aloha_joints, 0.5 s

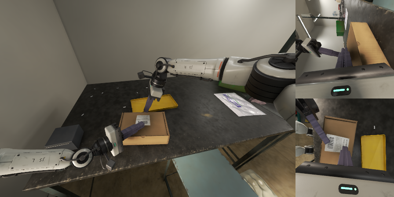R joints 104 10 -111 62 -56 68 -48, 563 8 151, -1 30 -95, 100 3 0, 0. L joints 68 55 -110 120 -62 -30 -134, 478 32 125, 64 -75 -13, -21 -1 -98, 0. Torso joints 387. Base. Head 0 37. Camera 157 0 531, 80 0 -60, 0 -100 0
[1.180, 0.954, -1.911, 2.103, -1.086, -0.518, -2.339, 0.00, 1.816, 0.172, -1.943, 1.078, -0.972, 1.195, -0.832, 0.00, 0.387, 0.000, 0.000, 0.000, -0.001, 0.640]

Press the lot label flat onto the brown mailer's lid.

[1.148, 0.944, -1.909, 2.081, -1.132, -0.528, -2.315, 0.04, 1.723, 0.096, -1.961, 1.018, -1.009, 1.125, -0.823, 0.00, 0.387, 0.000, 0.000, 0.000, 0.000, 0.640]
